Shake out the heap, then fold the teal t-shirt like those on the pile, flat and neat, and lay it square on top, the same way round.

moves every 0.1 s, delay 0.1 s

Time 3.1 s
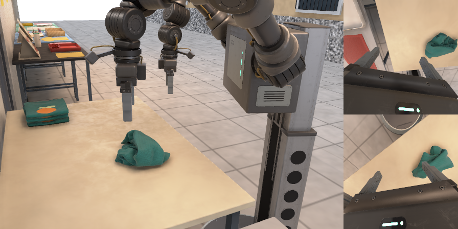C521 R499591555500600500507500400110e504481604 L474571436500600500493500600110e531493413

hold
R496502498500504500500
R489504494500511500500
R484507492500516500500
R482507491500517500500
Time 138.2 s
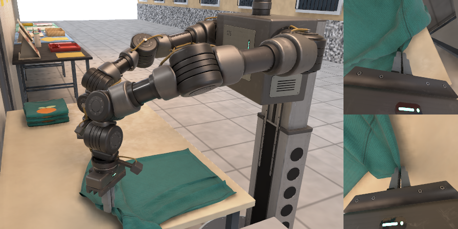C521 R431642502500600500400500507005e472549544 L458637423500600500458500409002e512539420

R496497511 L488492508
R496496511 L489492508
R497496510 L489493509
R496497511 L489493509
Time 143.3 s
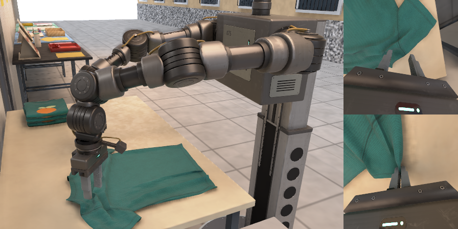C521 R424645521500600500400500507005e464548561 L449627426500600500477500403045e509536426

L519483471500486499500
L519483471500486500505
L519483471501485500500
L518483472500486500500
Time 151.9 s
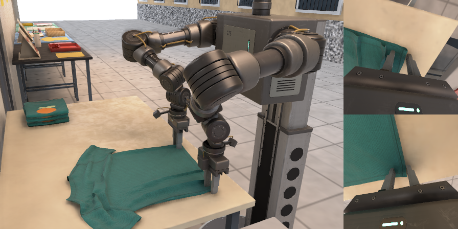C521 R508646533500600499466501594032e463549564 L533646458500600501541501409025e522542407

hold
L501501499500500500500
hold
hold
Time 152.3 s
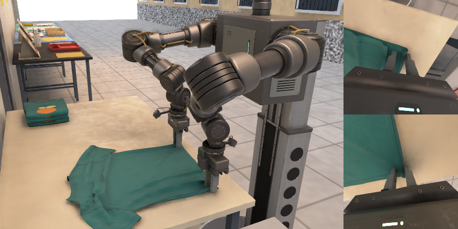C521 R508645533500600499466501594023e463549564 L533646458500600501541501409025e522543407

hold
R500501500500500500503
hold
hold
R500500500501500500497
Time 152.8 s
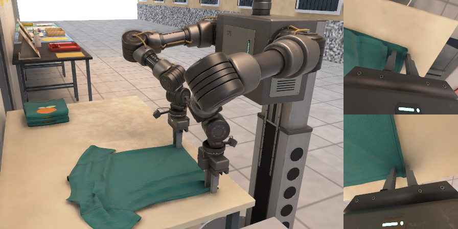C521 R508646533500600499466501594026e463549564 L533646458500600501541501409025e522543407

hold
hold
hold
hold
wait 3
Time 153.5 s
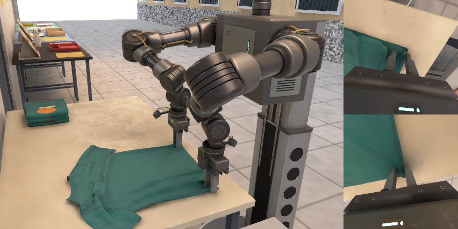C521 R508645533500600500466500594023e463549564 L533646458500600501541501409025e522543407

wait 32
R500501500500500500493 L500501500500500500490e502504498
L500501500500500500490e503506499
L501501499499500500490e501506498
Le501506498
hold
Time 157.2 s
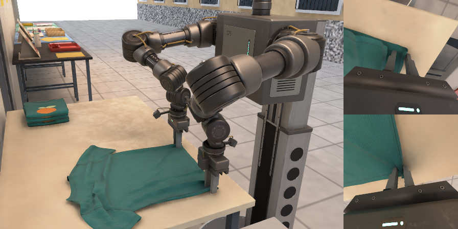C521 R508646532500600500466500594016e463549564 L533646458499600500541501409025e524545406

L500501500500500499500
hold
hold
hold
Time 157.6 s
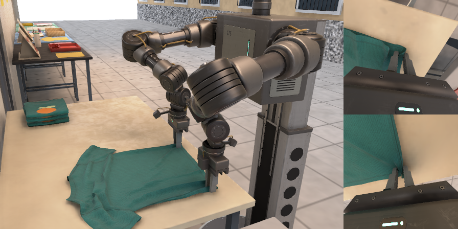C521 R508646532500600500466500594016e463549564 L533646458500600501541501409015e524546405

R500500501500500500494 L500501499500500500495
hold
R500501500500500500494 Le502504499
hold
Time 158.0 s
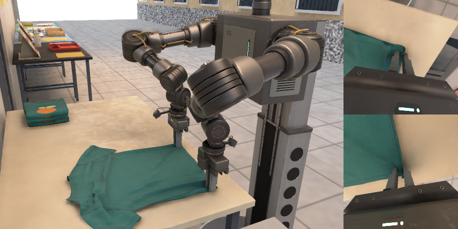C521 R508645533500600500466500594010e463549564 L533646458500600501541501409010e524546405

hold
hold
R499501500500500500495 L500501500499500500495
hold
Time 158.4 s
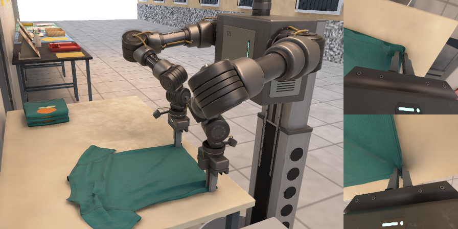C521 R508646533500600500466500594004e463549564 L533646458500600501541501409010e524546405

hold
hold
hold
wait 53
R500498502 L502499500
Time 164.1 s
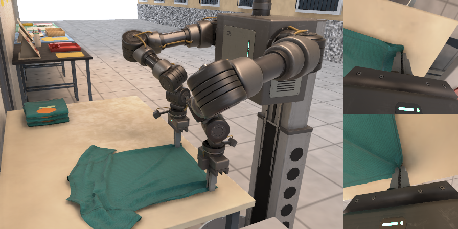C521 R508646532500600499466501594003e463549564 L533646458500600500541500409003e524546405

R500495504 L504495500
R500492504 L505493501
R501492504 L505492502
R501492504 L506492502
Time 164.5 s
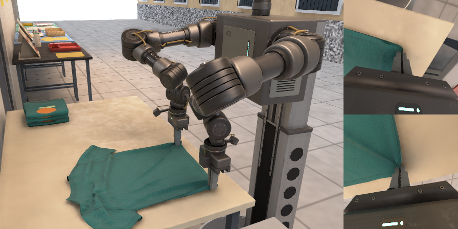C521 R508643534500600499466500594003e463547565 L535643459500600500541500409003e523545406

R501493504 L505493501
R500495502 L503495500
L501498500
hold
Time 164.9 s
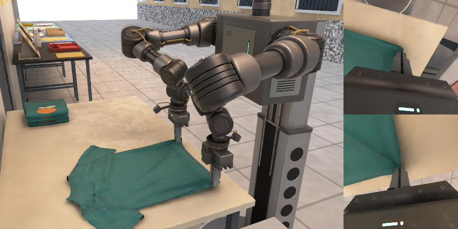C521 R508641535500600500466500594003e462545565 L536641459500600500541500409003e523543406

hold
hold
R500500501
R501500502 L501500501
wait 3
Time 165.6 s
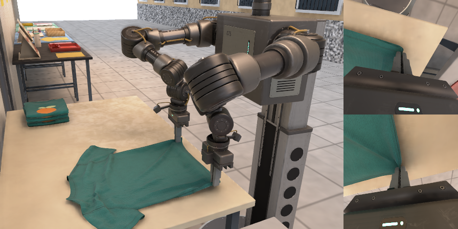C521 R508641535500600500466500594003e462545566 L536641459500600500541500409003e522543407

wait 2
R502501504501499499500 L504500505501500498500
R504501508502497497500 L508501510501500497500
R506501510502497496500 L510501512502500496500
R506501509501497496500 L510501512502499496500
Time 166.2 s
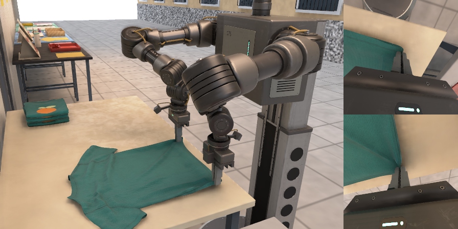C521 R509641538503600502463500593003e462546567 L539641462503600502541500409003e521544409

R506501509501497496500 L510501512502499496500
R506501509502497495500 L511501512502499496500
R506501510502497495500 L510501512502500495500
R507501509502497496500 L510501513501500495500
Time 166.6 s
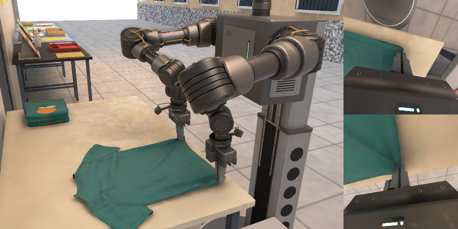C521 R512642541509599504460500591003e461547571 L543642467509599505542501409003e519547411

R508501510502498497500 L511501512501500496500
R509501510501499497500 L512501511
R510501510501500498500 L513501510501500498500
R510501509501500498500 L512501510501500498500
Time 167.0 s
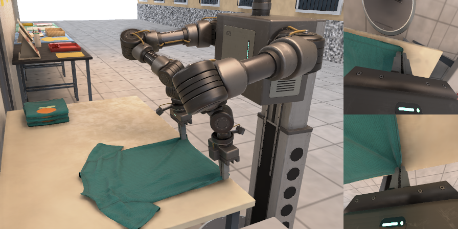C521 R515642545513599506458500591003e461549573 L547642472513599506542500409003e516549416

R511502509501500498500 L512501510501500497500
R511502510501500498500 L513502510501500498500e493506513
R510501510501500498500 L513502512502500498500e486491523
R510501510501500498500 L512501512502500498500e479476533
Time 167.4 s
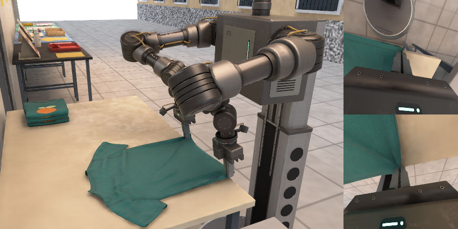C521 R519643549516598507458500591003e461551574 L552643476516598508542501409003e512550422

R510501510501500498500 L512501511501500497500e476469545
R509501509501500498500 L511501509e477470550
R506501506501500498500 Le486480533
hold
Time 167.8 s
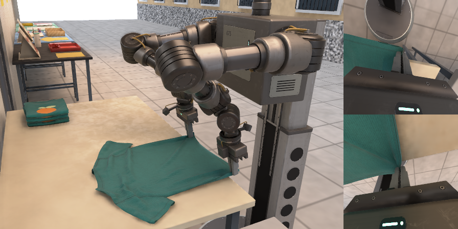C521 R523643553519598508458500591003e461553575 L556643480518598509542500409003e503539440

hold
hold
hold
hold
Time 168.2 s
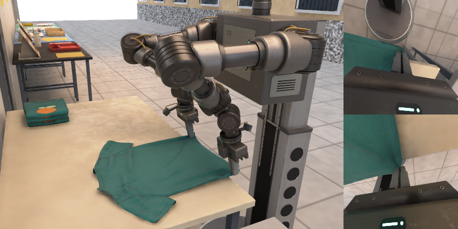C521 R523643552519598509458500591003e461553575 L556644479519598509542500409003e504539440

hold
hold
hold
R500500500500500500537 L500500500500500500537
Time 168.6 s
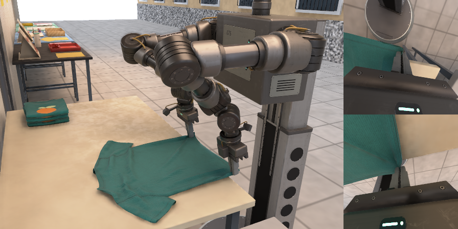C521 R523643552519598509458500591003e461553575 L556644479519598509542500409003e504539440

hold
hold
hold
hold
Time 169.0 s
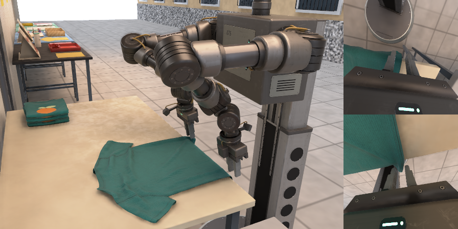C521 R523643553519598509458500591037e461553575 L556644480519598509542500409040e504539440

hold
hold
hold
hold
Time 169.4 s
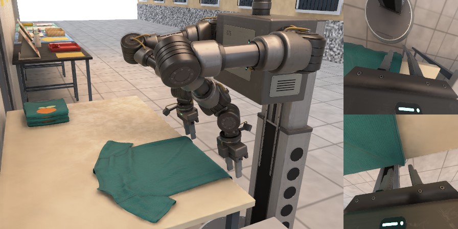C521 R523643553519598509458500591040e461553575 L556644480519598509542500409040e504539440

hold
hold
hold
hold
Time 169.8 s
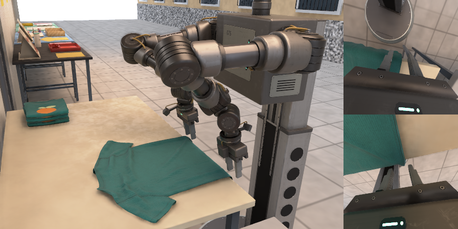C521 R523643553519598509458500591040e461553575 L556644480519598509542500409040e504539440

hold
hold
hold
hold
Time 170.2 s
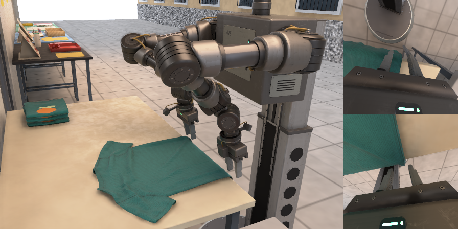C521 R523643552519598509458500591040e461553575 L556644480519598509542500409040e504539440

hold
hold
hold
hold
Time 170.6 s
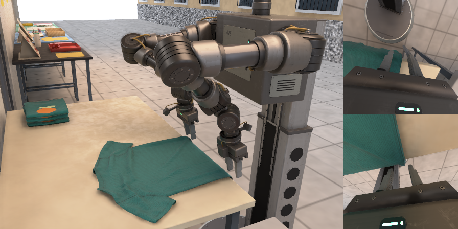C521 R523643553519598509458500591040e461553575 L556644480519598509542500409040e504539440

hold
hold
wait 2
R499498500500500500503 L499499500500500500503
R493491500 L491494502501500498500e502490490
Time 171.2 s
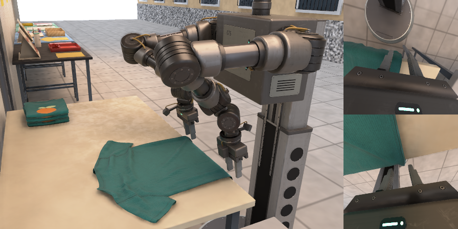C521 R523643553519598509458500591040e461553575 L556644480519598509542500409040e504539440

R485483500500500500506 L482488505502500496506e507485479
R481479500 L476484506502500495500e510482474
R479480500 L476485507502500496500e509486478
R470485499499500502500 L479488514e504497491
